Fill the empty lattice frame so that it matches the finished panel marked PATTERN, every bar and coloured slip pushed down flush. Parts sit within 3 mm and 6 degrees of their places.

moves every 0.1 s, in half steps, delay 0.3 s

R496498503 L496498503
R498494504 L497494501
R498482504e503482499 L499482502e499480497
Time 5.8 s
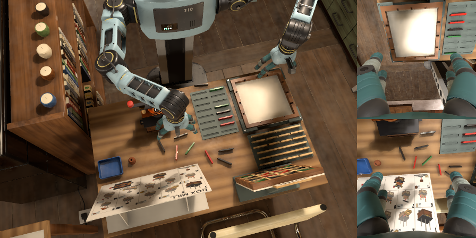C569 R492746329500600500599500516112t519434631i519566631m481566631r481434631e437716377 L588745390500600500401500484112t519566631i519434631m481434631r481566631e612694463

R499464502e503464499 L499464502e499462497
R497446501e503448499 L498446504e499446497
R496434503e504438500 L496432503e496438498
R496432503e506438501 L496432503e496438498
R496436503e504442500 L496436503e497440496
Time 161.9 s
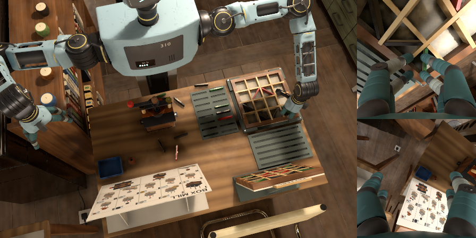C569 R389722323500600500573500568112t519434631i519566631m481566631r481434631e346701377 L614800368500600500553500585013t518515631i519486630m481486630r481514630e596701428

L344488448502534501500
L336496445501538503500t500499500
L335498444499542502500
L335500444499546502500
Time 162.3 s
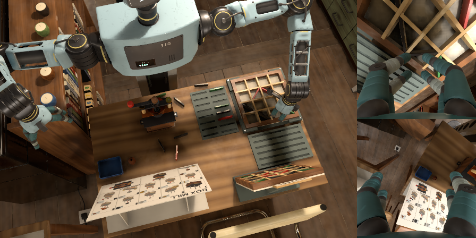C569 R389722323500600500573500568112t519434631i519566631m481566631r481434631e346701377 L597794362501600500563499578018t518517631i519483631m481483631r481516631e597701427

L334500446499548502500
L332498445499550502500e491564382
L332498445499550502500i500501500e480564370
L335498444499550502500e465562360
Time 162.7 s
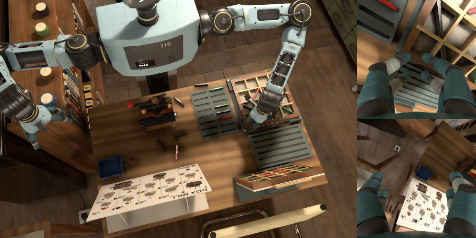C569 R389722323500600500573500568112t519434631i519566631m481566631r481434631e346701377 L573794353501600500577499563017t518516631i519483631m481483631r481516631e598707418

L336498445500550500500e447558354
L336498445500548500500
L334498446499546502500
L334498446499544502500
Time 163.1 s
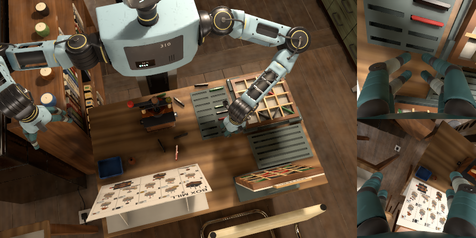C569 R389722323500600500573500568112t519434631i519566631m481566631r481434631e347701376 L543794343500600500593499536017t518516631i519484631m481483631r481516631e593721392

L334500446499540502500
L336502445497536501500
L355512452497530501500
L387528465496522502500
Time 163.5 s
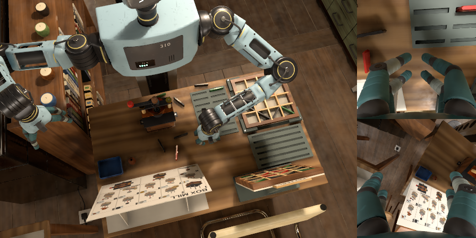C569 R389722323500600500573500568112t519434631i519566631m481566631r481434631e346701377 L516794333501600501599499511016t518516631i519484631m481483631r481516631e578729369

L428536479
L466530490498506503500
L488518497
hold
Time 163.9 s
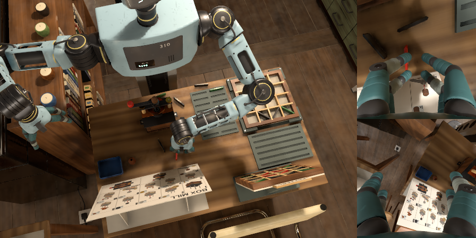C569 R388722322500600500573500568112t519434631i519566631m481566631r481434631e346701377 L495796326501600501600499495016t518516631i519484631m481483631r481516631e563732358

hold
hold
L502500501500500500500
hold
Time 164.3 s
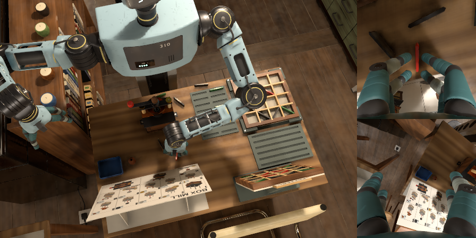C569 R389722323500600500573500568112t519434631i519566631m481566631r481434631e346701377 L490800324500600500600500493016t518516631i519484631m481483631r481516631e558734357

hold
L503512502
L505524503500498500500
L505532503
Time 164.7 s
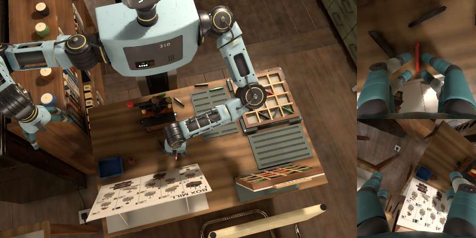C569 R388722323500600500573500568112t519434631i519566631m481566631r481434631e346701377 L490800324500600500600500493016t518516631i519484631m481483631r481516631e558734357

L503532502
L503526502
L502520501
hold
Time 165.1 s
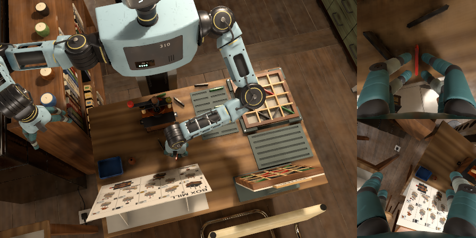C569 R388722323500600500573500568112t519434631i519566631m481566631r481434631e346701377 L490804324500600500600500493016t518516631i519484631m481483631r481516631e558735358

hold
hold
L501500503t500495500i500505500m500504500r500496500
hold
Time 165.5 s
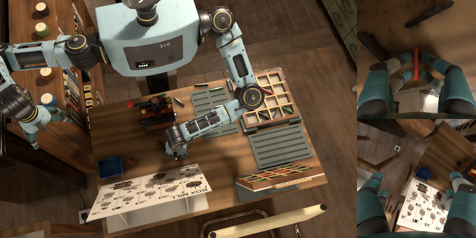C569 R388722323500600500573500568112t519434631i519566631m481566631r481434631e346701377 L491807324500600500600500493016t518516631i519484631m481483631r481516631e557737358

Lt500495500i500505500m500504500r500496500
Lt500495500i500505500m500504500r500496500
Lt500495500i500505500m500504500r500496500
Lt500497500i500503500m500504500r500496500
Lt500501499i500500499m500504500r500496500
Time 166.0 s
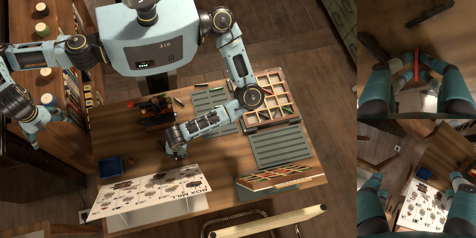C569 R388722323500600500573500568112t519434631i519566631m481566631r481434631e346701377 L491807324500600500600500493008t518512631i519488631m481487631r481513631e557737358

Lt500493497i500512495m500509496r500491496
Lt500480489i500529482m500526484r500474484
Lt500471481i500541468m500539469r500461469
Lt500470479i500543464m500540466r500460466
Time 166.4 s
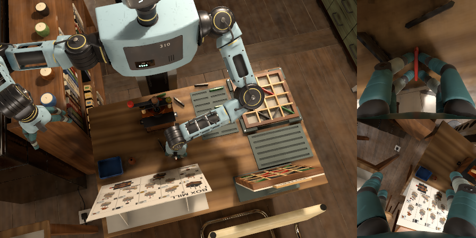C569 R388722323500600500573500568112t519434631i519566631m481566631r481434631e346701377 L491807324500600500600500493005t518510631i519489632m481490631r481510631e557737358

hold
Lt500471481
hold
hold
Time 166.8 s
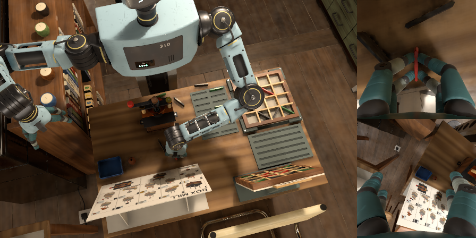C569 R388722323500600500573500568112t519434631i519566631m481566631r481434631e346701377 L491807324500600500600500493000t518507630i519491631m481492630r481508630e557737358

hold
hold
L503498502
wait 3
L502480504
L504460505500498500500e511480493
L520434513500488500500
L543422522497474501500
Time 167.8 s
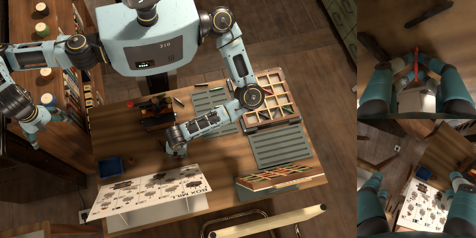C569 R388722323500600500573500568112t519434631i519566631m481566631r481434631e346701377 L491807324500600500600500493000t518507630i519491631m481492630r481508630e558737358

L580428543497454501500
L613444561497436501500
L639468575500418500500
L651484583500404500500
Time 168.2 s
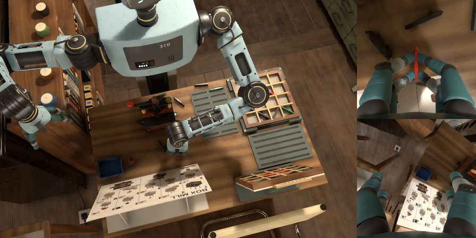C569 R388722322500600500573500568112t519434631i519566631m481566631r481434631e347701377 L493798326500600500600500499000t518507630i519491631m481492630r481508630e562733358

L656494586499392497500
L656498586499384497500
L656500586499378497500
L658500587500374496500
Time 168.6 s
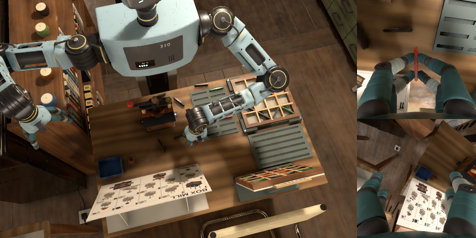C569 R389722323500600500573500568112t519434631i519566631m481566631r481434631e346701377 L516791337500600498589501546000t518507630i519491631m481492630r481508630e585729379

L658500587500372496500
L656500586501372494500
L655498585501374494500
L655498585501378494500
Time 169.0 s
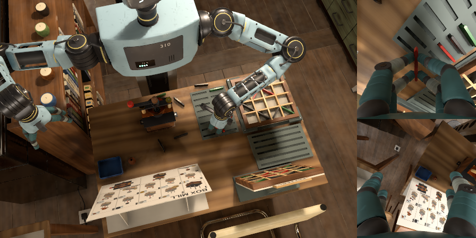C569 R389722323500600500573500568112t519434631i519566631m481566631r481434631e346701377 L538791349502600497547502588000t518507630i519491631m481492630r481508630e595721399

L657498584501384494500e481406610
L657498584500392496500e471418600
L656500583500402496500e468436581
L648506580502414497500
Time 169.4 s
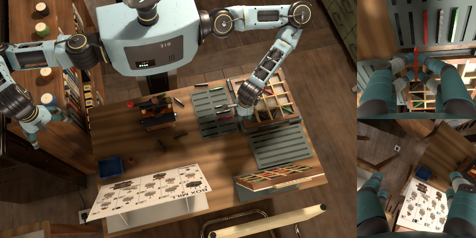C569 R389722323500600500573500568112t519434631i519566631m481566631r481434631e347701376 L564791363505600501478501598000t518507630i519491631m481492630r481508630e598705422

L621520566502436497500t500472482i500542464m500540466
L588534548501456498500
L550534529501476498500
hold
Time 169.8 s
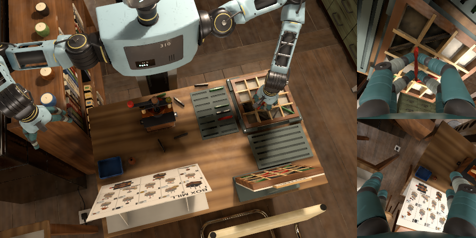C569 R389722323500600500573500568112t519434631i519566631m481566631r481434631e347701377 L592792378505600505425501566000t518507630i519491631m481492630r481508630e592692438

L507510507
hold
hold
L500500500
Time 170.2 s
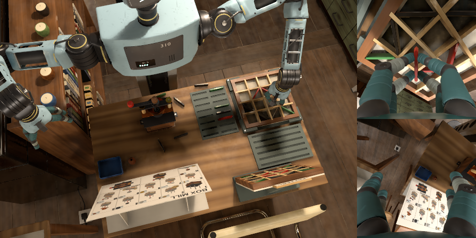C569 R389722323500600500573500568112t519434631i519566631m481566631r481434631e347701377 L601797383505600506416500554000t518507630i519491631m481492630r481508630e592692437

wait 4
L497500501
hold
hold
hold
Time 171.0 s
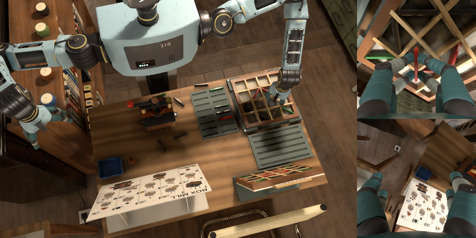C569 R389722323500600500573500568112t519434631i519566631m481566631r481434631e347701376 L601797383505600506416501554000t518507630i519491631m481492630r481508630e592693437

hold
L497502501
L496508500
L496512500
L497514501
L497510498
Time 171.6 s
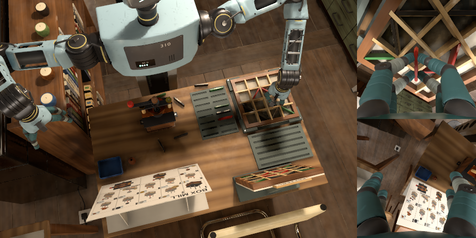C569 R389722323500600500573500568112t519434631i519566631m481566631r481434631e347701376 L600798383505600506416501554000t518507630i519491631m481492630r481508630e593693437

L496506495498500499500
L495504497496500500500
L497504501492500505500
L501504503490500505500
